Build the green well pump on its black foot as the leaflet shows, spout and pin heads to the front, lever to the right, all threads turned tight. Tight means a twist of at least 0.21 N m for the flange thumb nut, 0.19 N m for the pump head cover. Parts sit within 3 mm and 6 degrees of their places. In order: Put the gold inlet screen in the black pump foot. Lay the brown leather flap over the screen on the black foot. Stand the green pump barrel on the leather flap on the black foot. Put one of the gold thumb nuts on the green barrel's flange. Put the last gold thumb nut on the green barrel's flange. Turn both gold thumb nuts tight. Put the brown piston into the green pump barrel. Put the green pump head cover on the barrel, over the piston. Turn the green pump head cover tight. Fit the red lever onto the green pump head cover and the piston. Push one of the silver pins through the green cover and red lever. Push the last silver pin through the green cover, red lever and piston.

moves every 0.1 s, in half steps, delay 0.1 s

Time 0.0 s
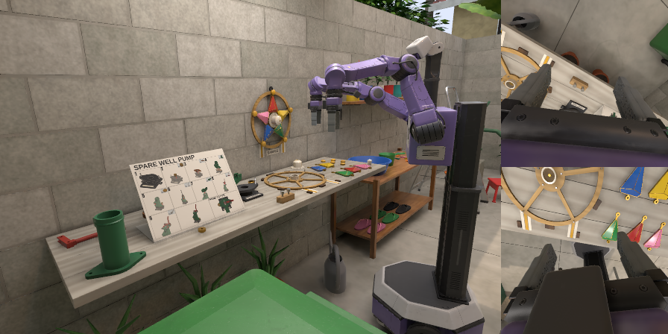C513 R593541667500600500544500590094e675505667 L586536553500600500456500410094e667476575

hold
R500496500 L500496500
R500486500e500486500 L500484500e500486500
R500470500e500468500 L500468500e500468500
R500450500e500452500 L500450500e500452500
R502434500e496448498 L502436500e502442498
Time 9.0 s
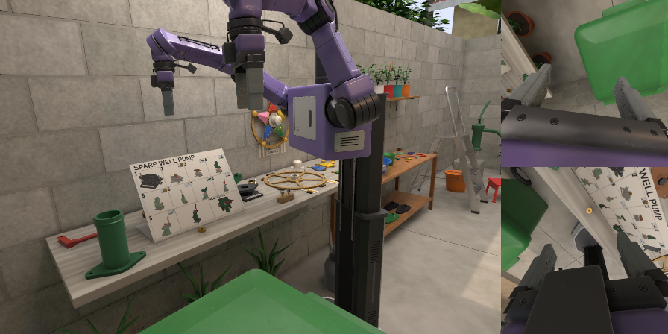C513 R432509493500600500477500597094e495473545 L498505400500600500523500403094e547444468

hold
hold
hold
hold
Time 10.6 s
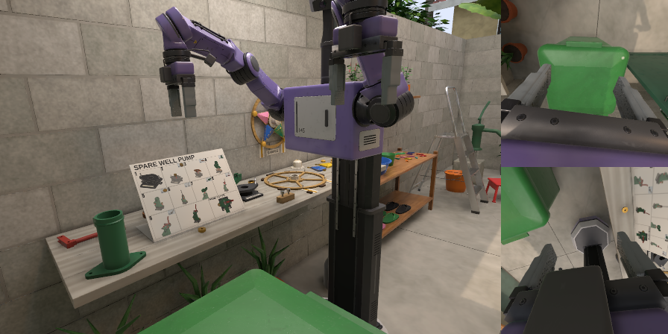C513 R458509439500600500442500581094e496474512 L555505380500600500559500419094e573444462

L498500501 B498500538
R497500504 B499500521
L494500501 B503500507
R492500506 L493498503 B513500500
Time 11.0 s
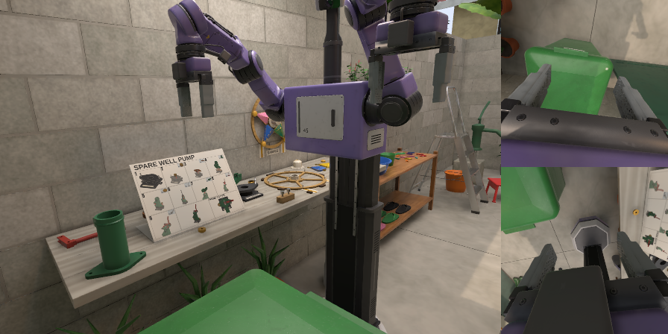C513 R466509431500600500436500577094e498473506 L567505378500600500564501424094e578444461

R493502503 L492500501 B527500499
B541500500
L489506490 B553500501
B560500501
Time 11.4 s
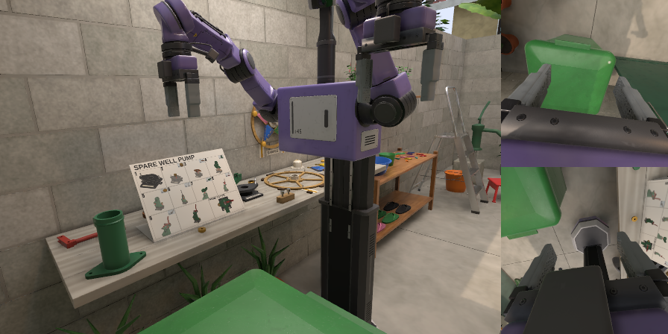C513 R454508423500600500436500577094e486473497 L555504370500600500564500423094e567444452

B563500501
B560500501
B554500501
B543500500
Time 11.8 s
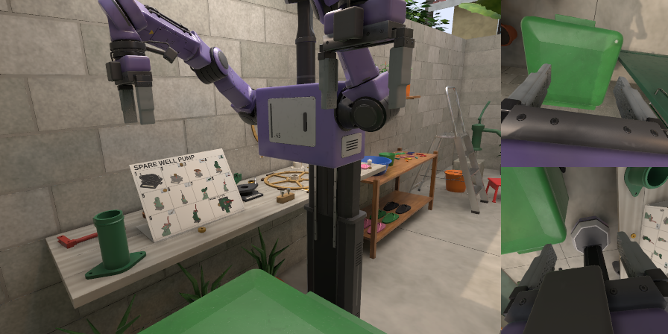C513 R433509405500600500436500577094e467473481 L535505353500600500564500424094e548444436

B530500500
B515500500
B504500496
B499500488
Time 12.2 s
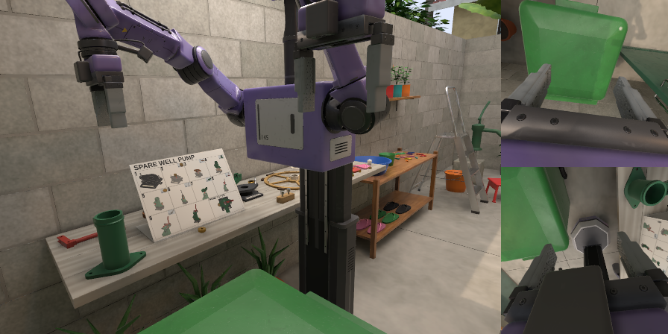C513 R427509400500600500436500577094e461473475 L528505347500600501564500423094e541444431

B498500476
R497498503 B499500465
L490502498 B499500455
B499500447
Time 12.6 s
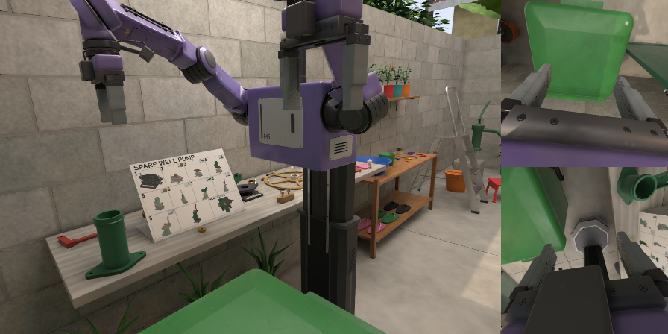C513 R421509412500600500443500582094e460473483 L517505350500600500557500418094e536444432

R497500504 L495500503 B499500439
R501498506 B499500432
B498500426
L500498503 B498500421
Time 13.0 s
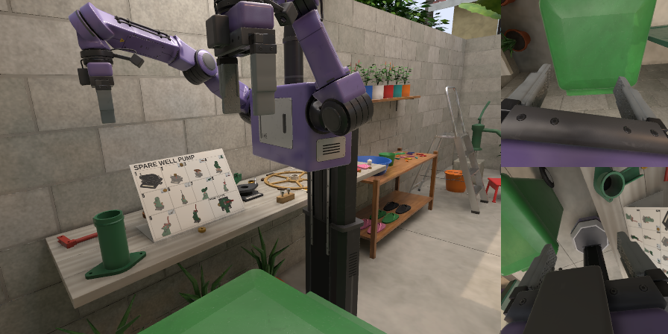C513 R408509437500600500459500591094e460472500 L491505359500600500541500409094e525444435

B498500417
R499500501 L497500500 B498500415
B498500415
B498500415
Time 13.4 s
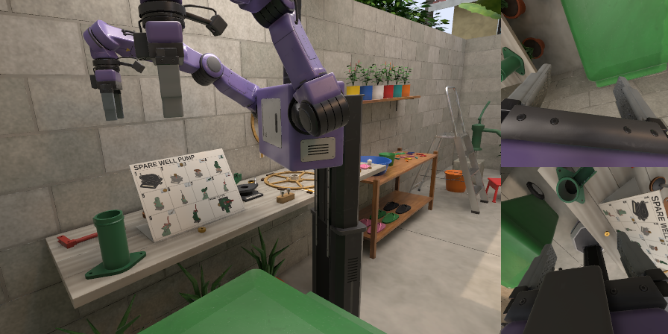C513 R399509472500600500482500598094e465472521 L460505376500600500518500402094e512444442

B498500417
B498500421
B498500426
B498500432
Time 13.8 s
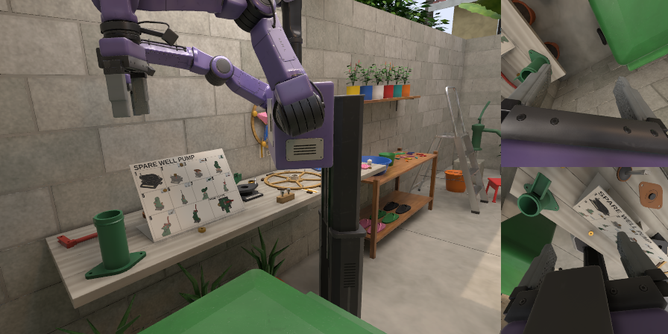C513 R398509507500600500505500600094e474472539 L437504399500600500496500400094e502444451

B498500439
B499500447
R501500496 L503500497 B499500456
B499500466
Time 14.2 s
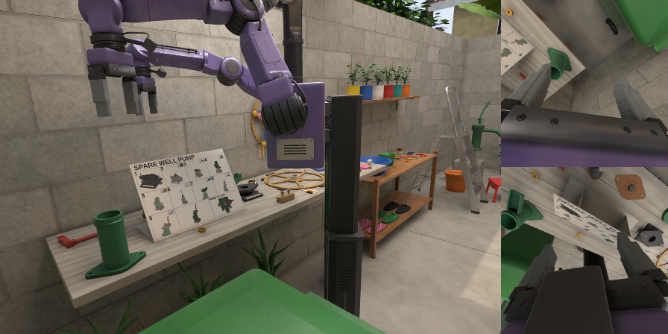C513 R403509530500600500520500598094e482472550 L424504418500600500480500402094e496444459

L501500496 B499500477
B500500487
R499498494 L503500495
L501500496
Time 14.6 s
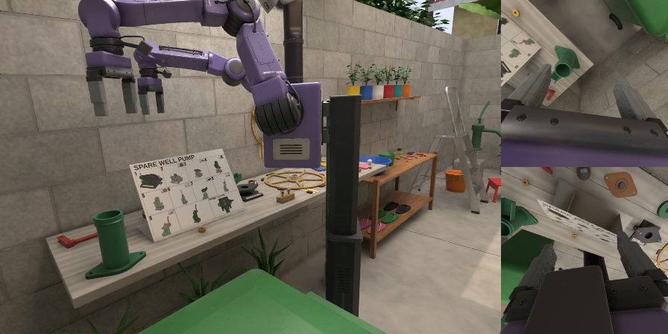C513 R405509536500600500525500597094e485473553 L420504423500600500475500403094e495444461

R498500498
hold
hold
hold
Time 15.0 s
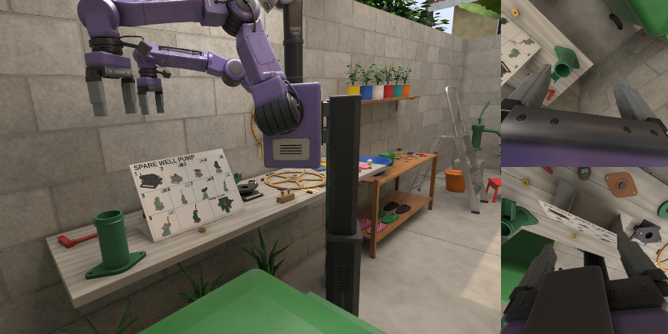C513 R404509536500600500525500597094e484473552 L420505423500600500475500403094e495444461

R505506513500494500500
R513516527500484500500
R526532554500470500500
R541546580500454500468
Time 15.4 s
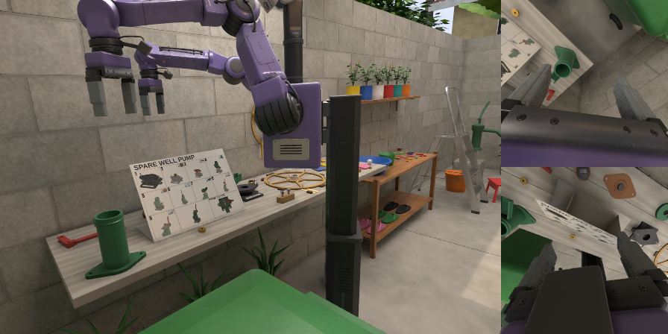C513 R406511539500600500518500598094e487469556 L420505422500600500475500403094e495444461

R556562605500438500500
R569574622500422500500
R577584630500410500500e569464633
R586590628500400500500
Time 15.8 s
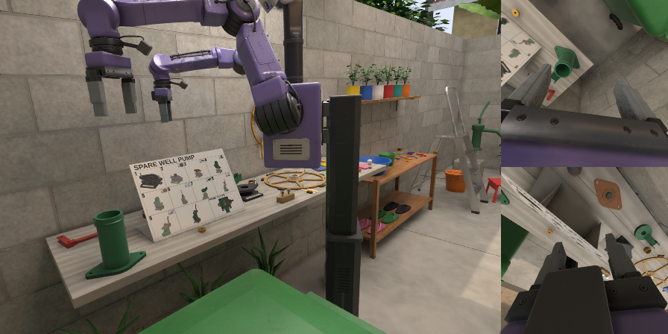C513 R415522557500600500481500598062e497459573 L421504423500600500475500403094e495444461

R591594623500390500500
R596596618500384498500
R602596611500378498500
R607598604500374498500e582554639
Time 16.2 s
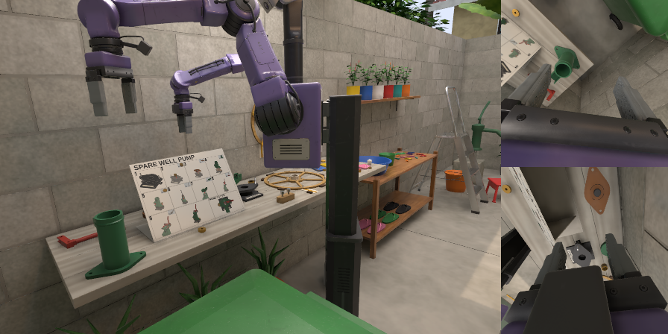C513 R429536576500600500428500570062e509460595 L421505423500600500475500403094e495444461

R610600598500374500500e589570635
R613602597500374500500e596586628
R613602595500378500500e603596613
R613602595502382498500e610608600
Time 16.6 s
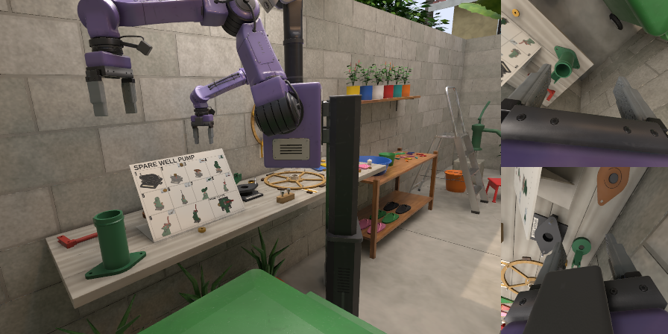C513 R445550590500600500401500517062e519468612 L421505423500600500475500403094e495444461

R613602595502390500500
R613602597502398500500
R610600600500414500500
R609600604500428498500
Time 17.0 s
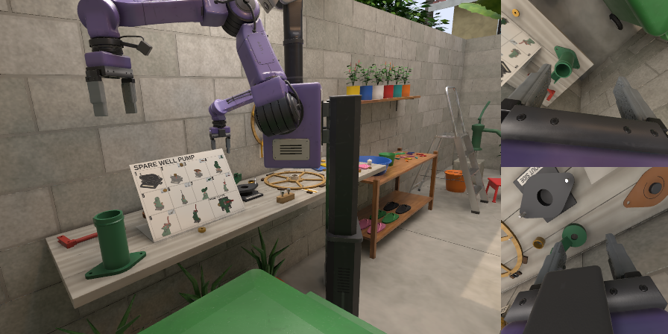C513 R464568607499600500412499453062e544492629 L421505423500600500475500403094e495444461

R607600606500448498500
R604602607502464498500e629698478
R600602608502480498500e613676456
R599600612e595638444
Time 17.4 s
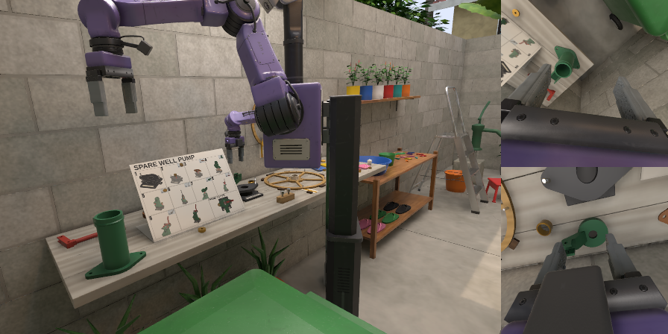C513 R480584624498600499426498432062e565523628 L421504423500600500475500403094e495444461

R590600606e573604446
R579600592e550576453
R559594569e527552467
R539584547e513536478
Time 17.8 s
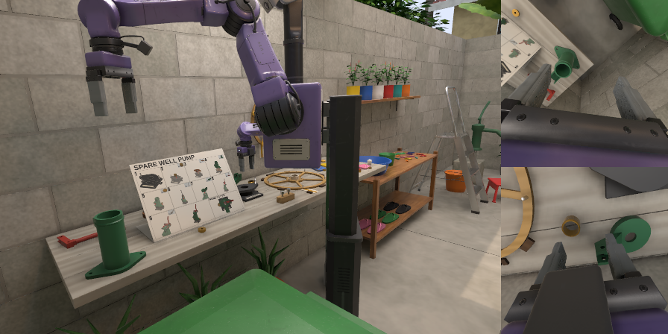C513 R493599639499600500427499431062e575537620 L421504423500600500475500403094e495444461

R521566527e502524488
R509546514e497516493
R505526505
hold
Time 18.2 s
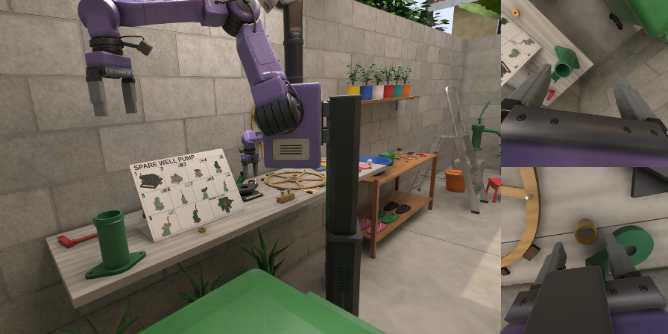C513 R495608642500600500427500432062e575540618 L420504423500600500475500403094e495444461

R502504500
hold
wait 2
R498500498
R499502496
